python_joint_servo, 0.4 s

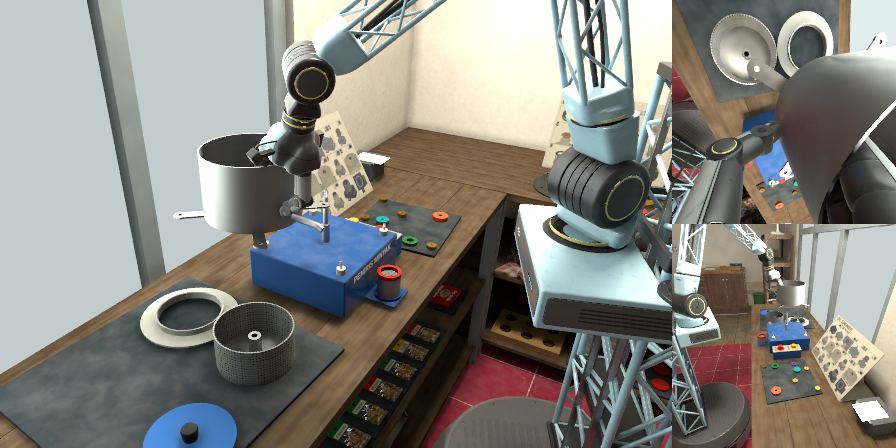R joints -33 15 -19 114 -11 41 59, 659 119 309, 24 -15 -96, 78 -56 28, 0, tips 0 -14 175, 30 12 178, 0 6 177, -30 11 178. Torso joints 475. Base. Camera 375 1023 755, 17 -87 -46, -98 -20 1
arm.servo_j([-0.581, 0.269, -0.333, 1.985, -0.192, 0.716, 1.025])
arm.gripper.move(0.000)
arm.move_thumb(0.000, -0.014, 0.175)
arm.move_index(0.030, 0.012, 0.178)
arm.move_middle(0.000, 0.006, 0.177)
arm.move_ring(-0.030, 0.011, 0.178)
torso.move(0.475)
base.move(0.000, 0.000, 0.000)

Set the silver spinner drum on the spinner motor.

arm.servo_j([-0.548, 0.089, -0.388, 2.164, -0.283, 0.690, 0.990])
arm.move_thumb(0.000, 0.011, 0.162)
arm.move_index(0.030, -0.002, 0.172)
arm.move_middle(0.000, -0.003, 0.172)
arm.move_ring(-0.030, -0.003, 0.172)
